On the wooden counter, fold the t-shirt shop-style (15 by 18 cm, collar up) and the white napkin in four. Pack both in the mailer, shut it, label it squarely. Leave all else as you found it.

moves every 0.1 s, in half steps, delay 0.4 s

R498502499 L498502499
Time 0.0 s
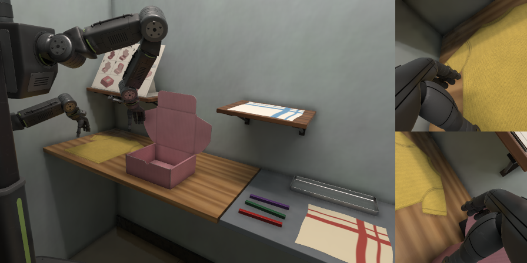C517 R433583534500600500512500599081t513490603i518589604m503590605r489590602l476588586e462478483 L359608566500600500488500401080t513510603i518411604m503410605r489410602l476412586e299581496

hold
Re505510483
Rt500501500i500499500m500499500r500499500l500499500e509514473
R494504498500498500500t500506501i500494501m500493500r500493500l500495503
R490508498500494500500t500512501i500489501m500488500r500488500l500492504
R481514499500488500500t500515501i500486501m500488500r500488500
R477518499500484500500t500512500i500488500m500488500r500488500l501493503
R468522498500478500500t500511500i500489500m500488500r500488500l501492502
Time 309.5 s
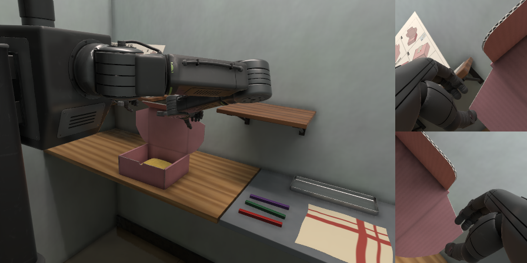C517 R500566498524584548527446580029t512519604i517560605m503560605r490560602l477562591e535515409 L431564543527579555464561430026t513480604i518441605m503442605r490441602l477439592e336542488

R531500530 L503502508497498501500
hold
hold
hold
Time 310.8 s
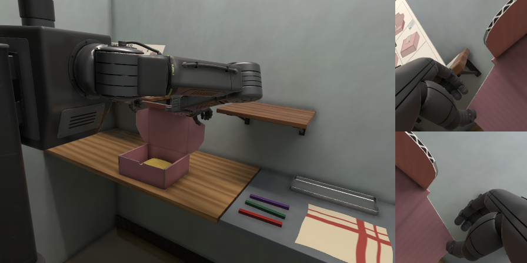C517 R510567509528584547543445572021t513524604i517558605m503558605r490557602l477559591e531517415 L433567550523584549465555424020t513476604i518443605m503443605r490443602l477441592e341541491

L500516500t500503501i500499500m500499500
R499508497
Rt500498500
L499502497
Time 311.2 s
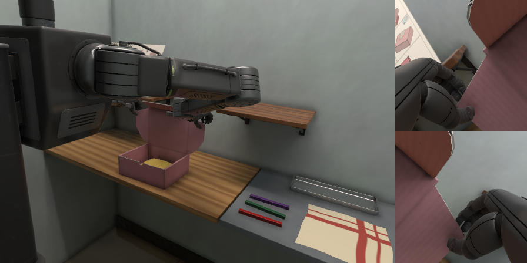C517 R511572510528584547543445572018t513525604i517556605m503556605r490557602l477559591e531519416 L434572551523584549465555424017t513475604i518445605m503445605r490443602l477442592e342544490

hold
hold
Rt500505500i500494500m500495500r500495500l500495500 Lt500494500i500504500m500505500r500504500l500505500
hold
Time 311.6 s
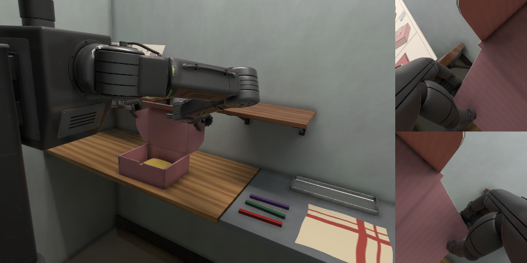C517 R511573510528584547543445572020t512523604i517556606m503556605r490557602l477559591e530520417 L434574551523584549465555424021t513478605i518444605m503444605r490443602l477442592e343544490

Ri500494500m500495500r500495500l500495500 Lt500494500i500504500m500505500r500504500l500505500
Rt500504500i500494499m500495500r500495500l500496500 Lt500495500i500504500m500505500r500504500l500505500
Rt500504500i500493499m500495500r500495500l500496500 Lt500495500i500504500m500505500r500504500l500505500
Rt500504500i500495500m500495500r500495500l500496500 Lt500495500i500505500m500505500r500504500l500505500
Ri500501500m500495500r500495500l500496500 Lt500494500i500505500m500505500r500505500l500505500
Rt500501500i500498500m501500500r500493500l500494500 Lt500500499i500505500m500501499r500505500l500505500
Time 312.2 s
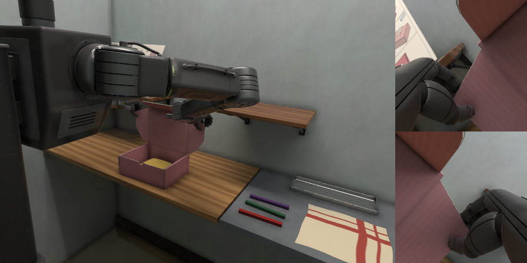C517 R511573510528584547543445572011t512527604i517550606m503551605r490552602l477554591e530520417 L434574551523584549465555424011t513472605i518448605m503449605r490447602l477447592e343545490

Rt501506498i500495498m500500499l501493500 Lt500494498i500502499m500502499r500507500l500504500
R500502500t501511496i500492497m500498498 Lt501489496i499504498m500502498
Rt501514495i499491496 Lt502483494i499505497m500503498
Ri499493497l500499500 Li500505498m500504498
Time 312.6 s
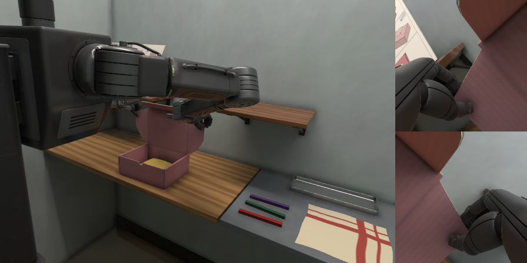C517 R511573510528584547543445572004t512529605i518547606m503545605r490546602l476549591e530520417 L434574551523584549465555424003t513469605i518452606m503453606r490452602l477453592e343544490

Ri499494498m500496499r500499500 Lm501505498
Rt502512496 Lt501487495i500506498m501506498
Rm501496498
hold
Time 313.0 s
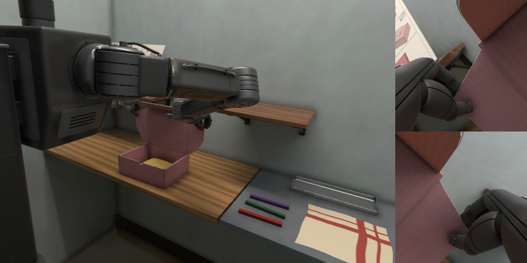C517 R511573510528584547543445572001t513531604i518544605m503545605r490541602l477542591e530520417 L434574551523584549465554424001t513467605i517454605m503453605r490459602l477457592e343544490

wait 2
Re500518496
Re505548478
R499502497e503578467
R499502497e497600460
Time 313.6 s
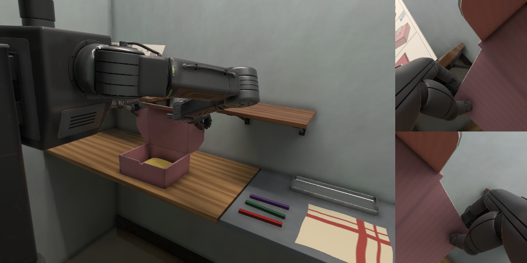C517 R511573510528584547543445572001t512531604i517544605m504545605r490540602l477542592e530520417 L434574551523584549465554424000t513466604i518454605m504453606r490459602l477457592e343544490

Re489608459
Re479610461
Re472608463
Re462608467
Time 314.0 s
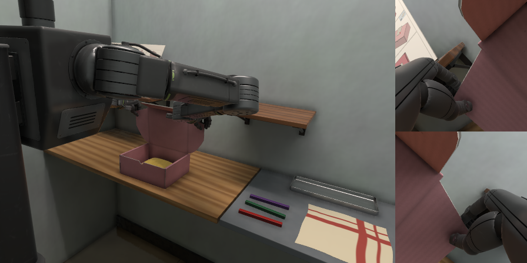C517 R511573510528584547543446572000t512532604i517544605m504545605r490540602l477542592e531525414 L434574551523584549465554424000t513466604i518454605m504453606r490459602l477457592e343544490

Re452608470
Re440610471
Re428610475 Lt503487495m500506497
Re415608480
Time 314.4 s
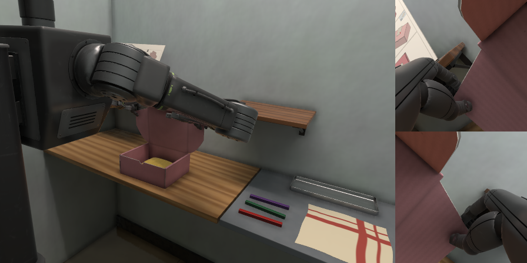C517 R511573510528584547543446572000t512532604i517544605m504545605r490540602l477542592e529541409 L434574551523584549465554424000t512466604i518454605m504453606r490459602l477457592e342544490

Re402604486
Re391596492
R498502495500504500500e405576496 L500500496
R497504490e432550498 L497500490500496500500
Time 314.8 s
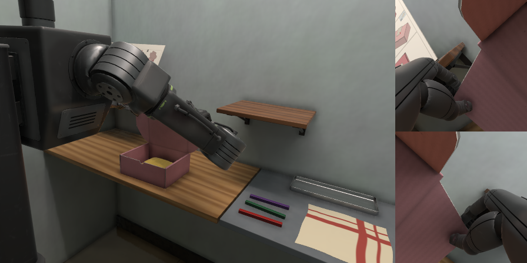C517 R511573510528584547543446572000t512532604i517544605m504545605r490540602l477542592e521557404 L434574551523584549465555424000t513466604i518454605m504453606r490459602l477457592e343544490

R493504486501508498500e455530499 L495502485500492500500
R488502482503514499500e468520500 L494502478500486500500
R482500480503518499500e470516501 L494502474500484500500
R477502478502520501500 L493502469500482500500
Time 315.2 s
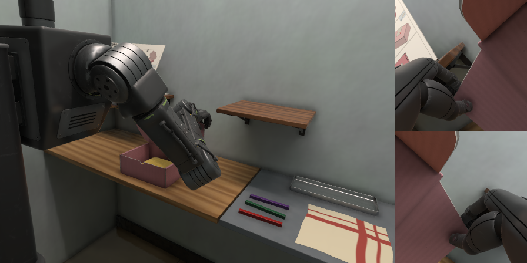C517 R511573510528584546543446572000t512532604i517544605m504545605r490540602l477542592e506572402 L434574551523584549465554424000t513466604i518454605m504454606r490459602l477457592e343544490

R474502479500518500500 L496502468500482500500
R472502480500518500500 L499502465500480500500
R468502483500518500500 L504502465500482500500
R467502485500516500500e453518509 L506502464500484500500
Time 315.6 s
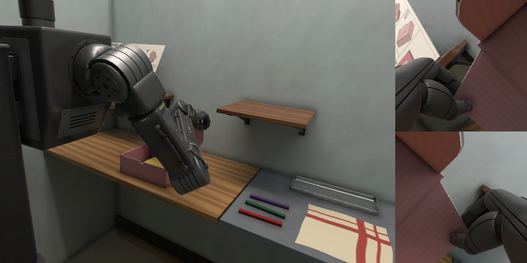C517 R510574507531584545548445569000t512532604i517544605m504545605r490540602l477542592e500576402 L433574548520584551470554422000t513466604i518454605m504453606r490459602l477457592e343546489

R467502486500512500500t506510496m500495497e457518506 L508502464500488500500t506489496m500507496
R466502488 L509502467
R470502494t507508497i500492497m500494497 L511502472
Ri500492497r500499499 Li499508497r500502499
